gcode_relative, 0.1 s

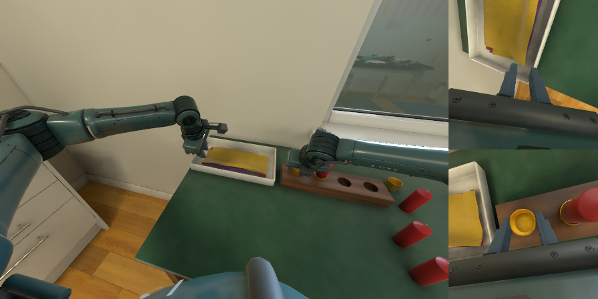R 567 -169 67, 53 -4 -85, -9 -100 0, 40. L 546 174 109, 38 -4 -93, -92 7 -38, 21. Base. Camera 114 16 481, 77 15 -62, 19 -98 0

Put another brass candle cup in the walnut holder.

T1 G91 G1 X0.2 Y-0.5 Z-1.6 A0.0 B0.0 C0.0 S32.5
